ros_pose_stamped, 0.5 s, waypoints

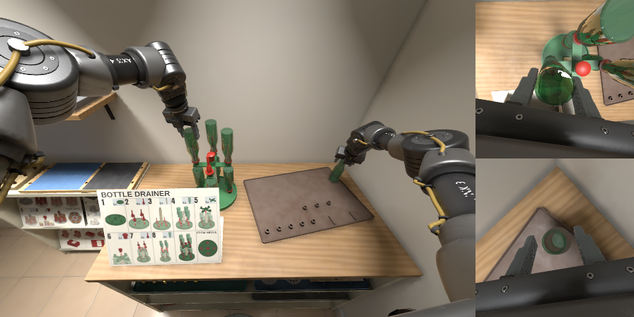R 682 -656 146, 40 -31 -87, -61 -79 0, 56. L 703 88 370, 23 -10 -97, -39 -92 0, 49. Base. Head -9 40. Camera 134 -13 712, 75 -12 -65, -15 -99 0
right_pose: {position: {x: 0.6823, y: -0.6558, z: 0.1459}, orientation: {x: 0.915, y: -0.311, z: 0.245, w: 0.085}}
right_gripper: {position: 0.0564}
left_pose: {position: {x: 0.7029, y: 0.0883, z: 0.3698}, orientation: {x: 0.972, y: -0.197, z: 0.125, w: 0.026}}
left_gripper: {position: 0.0493}
base: {forward: 0.0000, left: 0.0000, turn_left: 0.000}
head: {pan: -0.152, tilt: 0.702}

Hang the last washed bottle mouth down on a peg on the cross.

right_pose: {position: {x: 0.6822, y: -0.6561, z: 0.1461}, orientation: {x: 0.914, y: -0.311, z: 0.245, w: 0.085}}
right_gripper: {position: 0.0000}
left_pose: {position: {x: 0.7028, y: 0.0880, z: 0.3700}, orientation: {x: 0.972, y: -0.198, z: 0.124, w: 0.027}}
left_gripper: {position: 0.0763}
